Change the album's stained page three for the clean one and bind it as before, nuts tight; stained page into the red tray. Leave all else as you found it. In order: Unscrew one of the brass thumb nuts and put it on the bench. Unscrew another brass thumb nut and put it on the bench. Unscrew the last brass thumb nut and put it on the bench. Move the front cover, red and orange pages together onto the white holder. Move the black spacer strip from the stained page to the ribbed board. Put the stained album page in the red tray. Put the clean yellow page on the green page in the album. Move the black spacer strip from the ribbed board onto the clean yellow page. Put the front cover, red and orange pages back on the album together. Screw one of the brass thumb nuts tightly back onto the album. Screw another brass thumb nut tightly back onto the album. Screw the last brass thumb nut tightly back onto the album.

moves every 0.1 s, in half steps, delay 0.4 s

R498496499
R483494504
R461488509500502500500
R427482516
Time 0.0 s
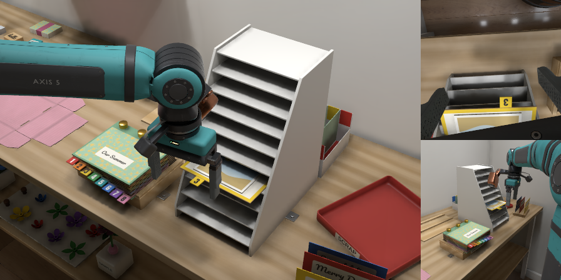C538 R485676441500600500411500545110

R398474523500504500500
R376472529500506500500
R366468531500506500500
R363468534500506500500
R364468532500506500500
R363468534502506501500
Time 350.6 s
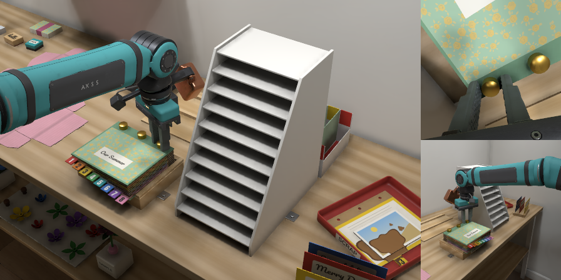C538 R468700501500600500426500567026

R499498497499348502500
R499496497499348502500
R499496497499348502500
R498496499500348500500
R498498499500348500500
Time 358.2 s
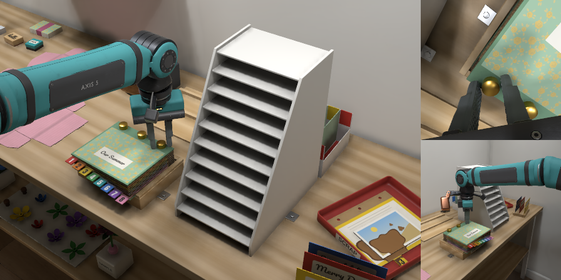C538 R469700501500600500405500469026

R498498499497348501500
R498496499498364499500
R498496499500440500500
R498496499500532500474
R498498499500606500500
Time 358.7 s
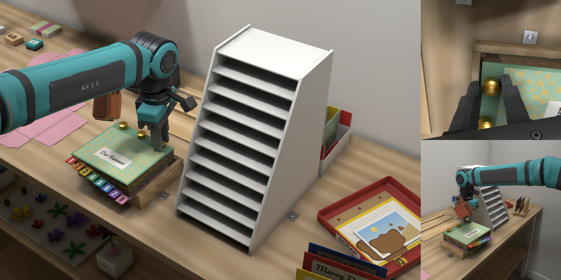C538 R469700501500600501479501402026

R498498499500640500500
R498498499500650500500
R498498499500652500500
R498498499500652500500
R498498499500652500500
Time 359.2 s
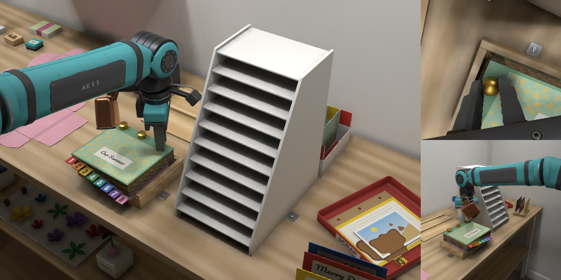C538 R469700501500600500488500401020

R498498499500652500500
R499498497500652500500
R499498497501654498500
R499498497501646498500
R498496499501608498500
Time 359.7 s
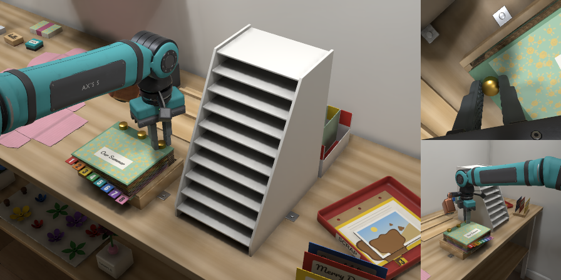C538 R469700501500600500405500469020

R498496499500562500500
hold
hold
hold
hold
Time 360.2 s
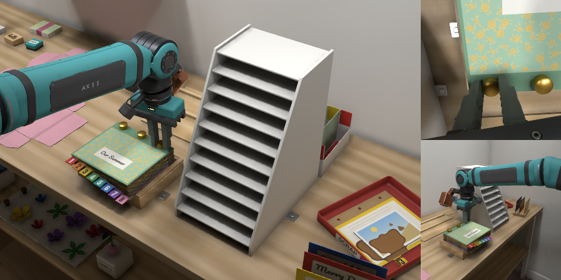C538 R469700501500600500415500552020

R498496499500522500500
R498496499498540499500
R498496499500542500500
hold
hold
hold
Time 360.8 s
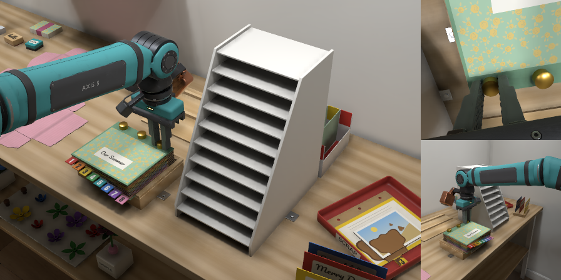C538 R469700501500600500419500558019

hold
R498498499500502500511
hold
hold
hold
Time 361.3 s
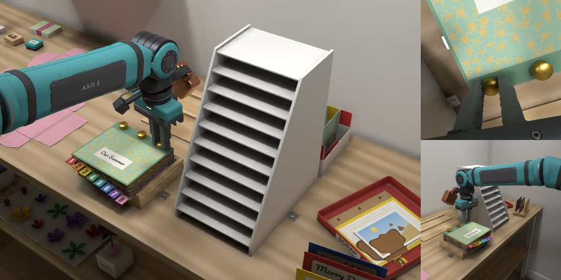C538 R469700501500600500428500570019

R498492499
R496468498
R496440498
R486402498
R470380498500496500540
R438378497500492500500
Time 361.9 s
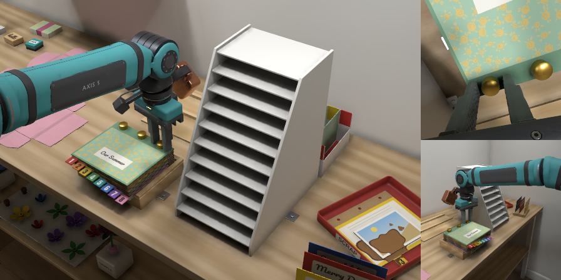C538 R469700501500600500429500570030

R410388496500488500500
R389402495498484499500
R383412497500484500500
R401432496500486500500
R427452497500490500500
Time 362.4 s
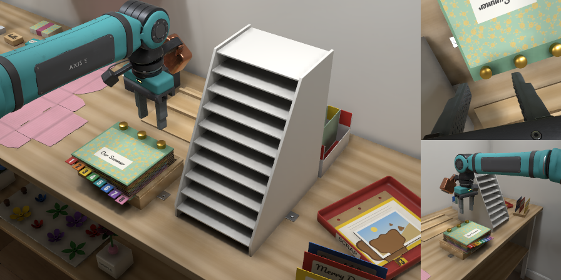C538 R463681501500600500427500569062

R458472497
hold
hold
hold
hold
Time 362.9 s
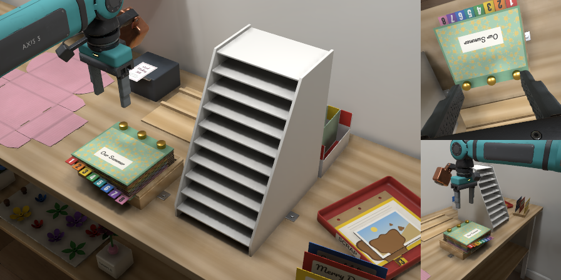C538 R444666500501600500421500561070

hold
hold
hold
hold
hold
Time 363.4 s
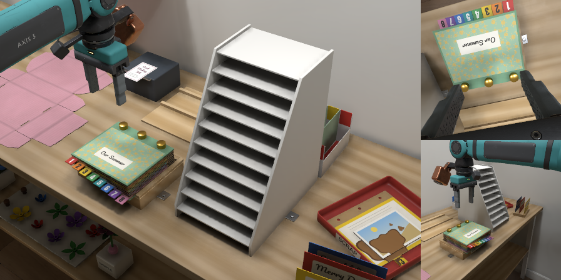C538 R443666500500600500421500561070

hold
hold
hold
hold
hold
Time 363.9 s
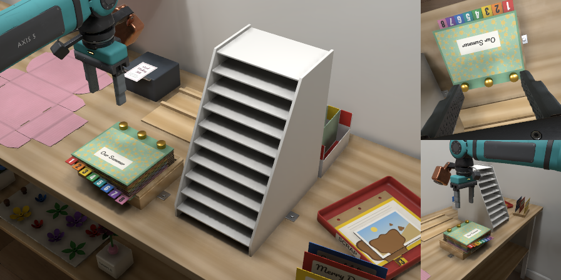C538 R443666500500600500421500561070

done
